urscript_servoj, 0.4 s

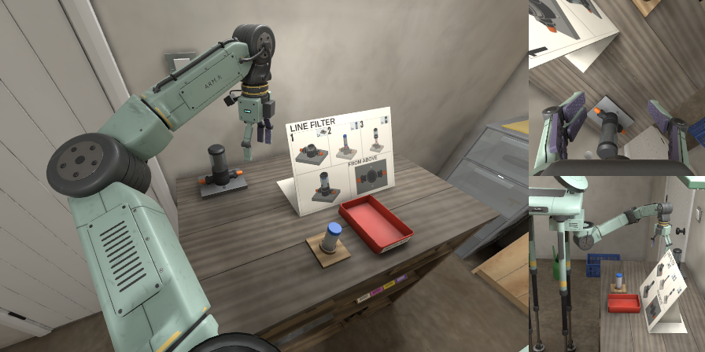R joints -25 111 69 86 -111 -111 67, 692 -183 223, -1 0 -100, -71 71 0, 96. Torso joints 618. Base. Head -21 39. Camera 236 -31 509, 72 -28 -63, -36 -93 0
servoj([-0.4418, 1.9339, 1.2009, 1.4934, -1.9402, -1.9453, 1.1617])
rq_move(51)
set_torso([0.618])
set_base([0.000, 0.000, 0.0000])
set_head([-0.3668, 0.6814])

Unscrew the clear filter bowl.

servoj([-0.4487, 1.9212, 1.2621, 1.2467, -1.8263, -1.9638, 2.1954])
rq_move(61)
set_base([0.000, 0.000, -0.0001])
set_head([-0.3648, 0.6809])
